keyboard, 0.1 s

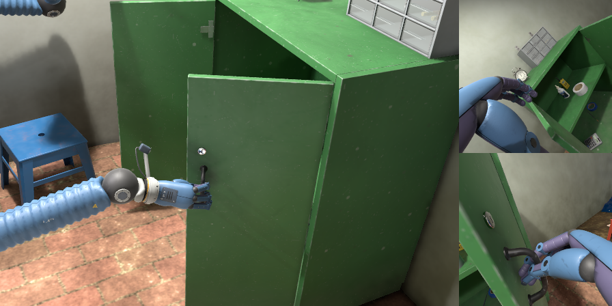R -27 836 1101, 51 47 72, 84 -8 -53, 0, tips 14 39 144, 26 44 142, 5 41 141, -10 59 138. L -412 438 1618, 42 91 -2, -91 42 6, 116, tips 15 27 139, 23 -111 142, 6 -111 142, -11 -112 137. Camera 1395, 3 55 84, 100 -5 0

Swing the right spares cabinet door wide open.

R> d7 s23 q1
